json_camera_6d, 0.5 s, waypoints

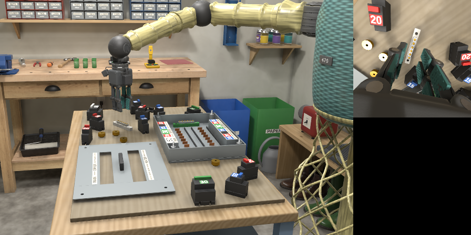R -220 -48 1511, -1 95 31, 68 -22 69, 32. Base. Camera 528, 2 -95 -31
{"arm": {"position": [-0.220, -0.048, 1.511], "rotation": [-0.729, -0.222, 0.648, 0.685, -0.219, 0.695], "gripper": 0.032}, "base": [0.000, 0.000, 0.000]}

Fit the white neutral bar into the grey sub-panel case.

{"arm": {"position": [-0.219, 0.021, 1.532], "rotation": [-0.725, -0.223, 0.652, 0.688, -0.205, 0.696], "gripper": 0.032}, "base": [0.000, 0.000, 0.000]}
